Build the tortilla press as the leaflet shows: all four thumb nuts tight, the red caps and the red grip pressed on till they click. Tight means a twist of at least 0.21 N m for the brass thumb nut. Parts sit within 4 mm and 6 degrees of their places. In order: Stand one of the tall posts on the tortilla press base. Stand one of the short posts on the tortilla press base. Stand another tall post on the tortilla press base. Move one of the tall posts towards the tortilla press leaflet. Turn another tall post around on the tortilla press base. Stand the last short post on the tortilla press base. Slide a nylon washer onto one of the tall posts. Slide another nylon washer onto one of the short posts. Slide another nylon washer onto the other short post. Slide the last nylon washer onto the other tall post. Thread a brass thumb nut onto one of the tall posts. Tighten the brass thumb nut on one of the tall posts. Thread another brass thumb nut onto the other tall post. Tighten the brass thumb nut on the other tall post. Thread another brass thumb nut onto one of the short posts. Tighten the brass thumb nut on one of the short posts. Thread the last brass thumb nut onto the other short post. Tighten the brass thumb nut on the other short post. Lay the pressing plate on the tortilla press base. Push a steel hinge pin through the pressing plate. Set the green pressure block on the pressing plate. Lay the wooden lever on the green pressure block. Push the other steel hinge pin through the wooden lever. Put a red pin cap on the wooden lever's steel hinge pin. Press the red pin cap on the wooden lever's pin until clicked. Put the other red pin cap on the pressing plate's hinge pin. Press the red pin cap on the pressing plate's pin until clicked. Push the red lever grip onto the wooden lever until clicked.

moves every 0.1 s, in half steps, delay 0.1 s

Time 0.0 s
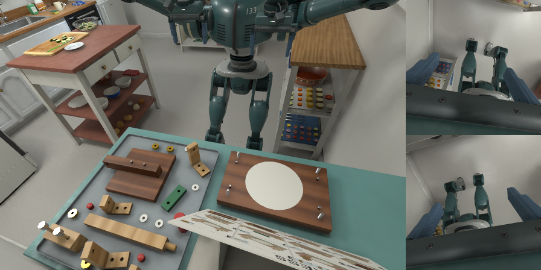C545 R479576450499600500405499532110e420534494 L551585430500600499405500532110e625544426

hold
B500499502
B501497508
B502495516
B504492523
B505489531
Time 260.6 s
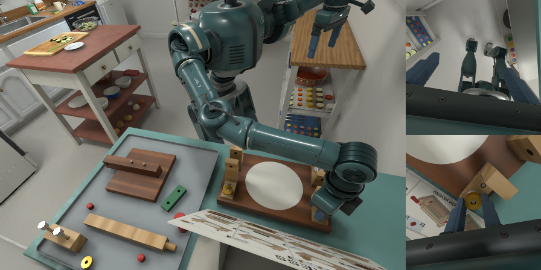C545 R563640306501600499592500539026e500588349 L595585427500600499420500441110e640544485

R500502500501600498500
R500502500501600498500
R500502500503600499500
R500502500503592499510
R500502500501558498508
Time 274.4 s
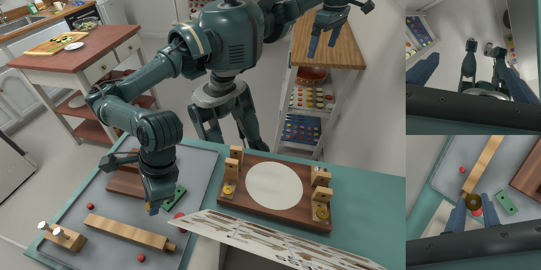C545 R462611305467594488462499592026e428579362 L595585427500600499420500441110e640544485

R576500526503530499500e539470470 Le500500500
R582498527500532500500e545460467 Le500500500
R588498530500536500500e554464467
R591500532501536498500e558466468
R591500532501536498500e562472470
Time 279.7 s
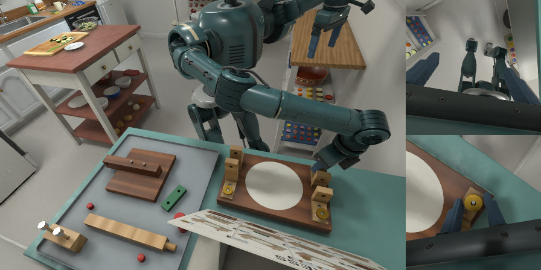C545 R575639342490598517590501544035e509568352 L595585427500600499420500441110e640543485

R501500498473500487500
R501498498477500489500
R500498500486500493500
hold
hold
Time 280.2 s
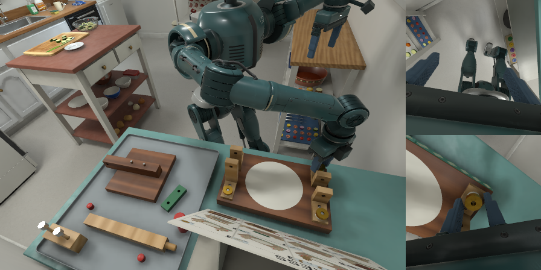C545 R575639342499600500590501544035e503563350 L595585427500600499420500441110e640543485

R499500497502500501485
hold
R500500500500500500500
hold
hold
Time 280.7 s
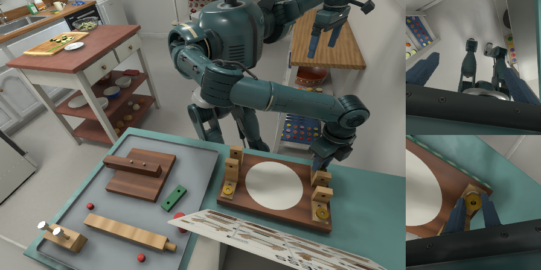C545 R575639342499600500590501544026e503563350 L595585427500600499420500441110e640543485

hold
R500500500500540500500
R500500500500580500500
R500500500502592501500
R500500500502594501500
R500500500502594501500
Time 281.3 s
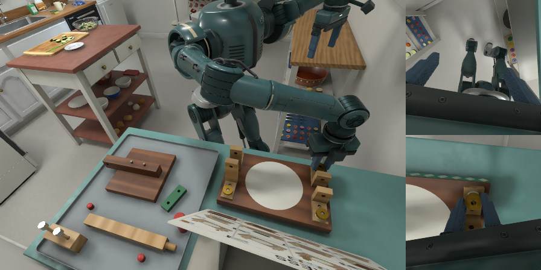C545 R575639342499600501596501472026e504562350 L595585427500600499420500441110e640543485

R500500500502594501500
R500500500502594501500e504484504
R500500500502594501500
R500500500502594501500
R500500500502586501510
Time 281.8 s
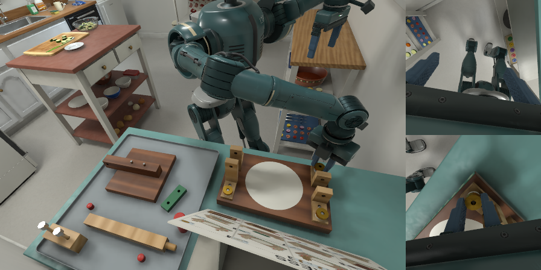C545 R575639342501600501547501412026e504559351 L595585427500600499420500441110e640543485

R500500500502554501508
hold
hold
R499502502500492500500
R499502502500456500500
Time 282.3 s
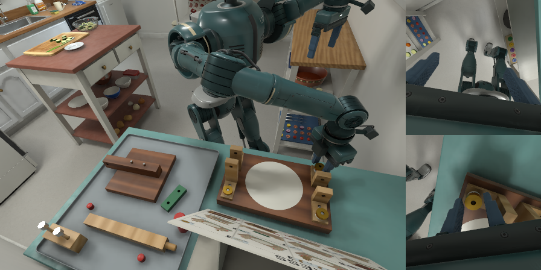C545 R575639342501600501527501404034e505558352 L595585427500600499420500441110e640543485

R500500500500418500500
R500498500498402499500
R500500500498398499500
R500500500498396499500
R500500500497396501500
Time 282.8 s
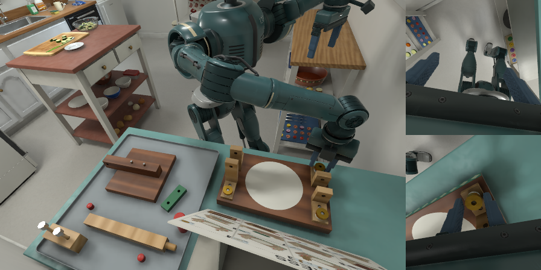C545 R575639342500600501592501460034e504562350 L595585427500600499420500441110e640543485

R499500502499396502500
R500502500500396500500e500504500
R498500499498398499500
R498498499498398499500
R500500500500398500500
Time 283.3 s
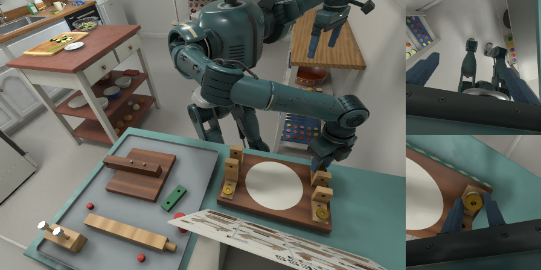C545 R575639342498600500584501554034e503564350 L595585427500600499420500441110e640543485

R500500500500398500500
R500500500498396499500
R500500500498396499500
R500500500500398500500
R501500498500398500500e498504499
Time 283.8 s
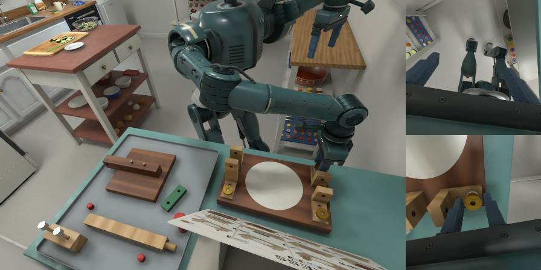C545 R575639342499600499503501600034e502566349 L595585427500600499420500441110e640543485

R501502498498396499500
R500500500498396499500
R500500500500398500500
R500500500500398500500
R500500500498396499500
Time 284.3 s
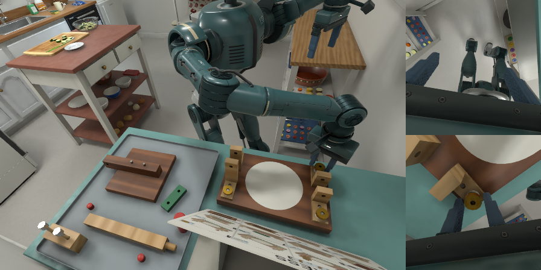C545 R575639342500600499418501558034e501568349 L595585427500600499420500441110e640543485

R500500500498396499500e498500499
R500500500500398500500
R502500501500404500500
R500500500500440500500
R500500500
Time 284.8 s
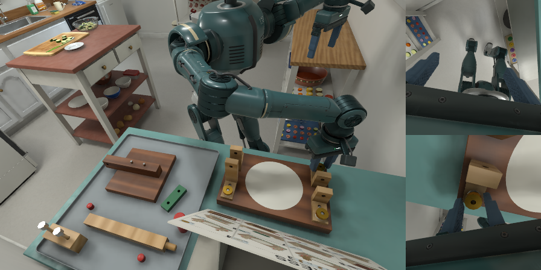C545 R575639342501600500403501477034e501569348 L595585427500600499420500441110e640544485

hold
R500500500500500500486
R500500500
hold
hold
